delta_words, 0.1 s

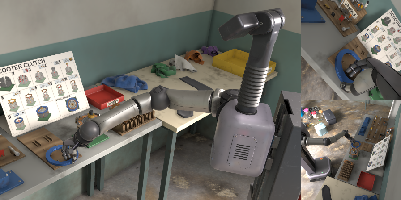R -231 892 1138, 0 100 0, -74 0 67, 25, tips 13 21 105, 20 59 105, 5 58 105, -8 34 55. Base. Camera 919, 5 47 88, 100 -10 0

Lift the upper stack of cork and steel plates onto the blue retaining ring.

R right 1 up 31 near 1 tipaway 0 close 1t500500500i500498500m500500500r500500500 B500500500
